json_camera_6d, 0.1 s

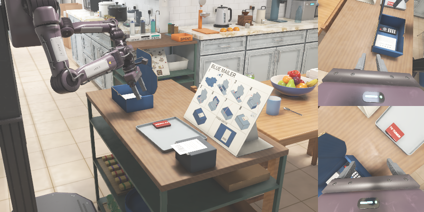R -87 -64 1658, 38 86 33, -20 43 -88, 95. L -170 -240 1984, 40 89 -21, -80 23 -55, 30. Base. Camera 1545, -1 -93 -38
{"right": {"position": [-0.087, -0.064, 1.658], "rotation": [0.902, -0.268, -0.338, -0.202, 0.429, -0.880], "gripper": 0.095}, "left": {"position": [-0.170, -0.240, 1.984], "rotation": [0.441, -0.392, -0.807, -0.804, 0.228, -0.550], "gripper": 0.030}, "base": [0.000, 0.000, 0.000]}

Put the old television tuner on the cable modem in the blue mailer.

{"right": {"position": [-0.072, -0.054, 1.635], "rotation": [0.860, -0.213, -0.464, -0.348, 0.419, -0.838], "gripper": 0.095}, "left": {"position": [-0.170, -0.240, 1.985], "rotation": [0.442, -0.391, -0.808, -0.804, 0.227, -0.550], "gripper": 0.030}, "base": [0.000, 0.000, 0.000]}
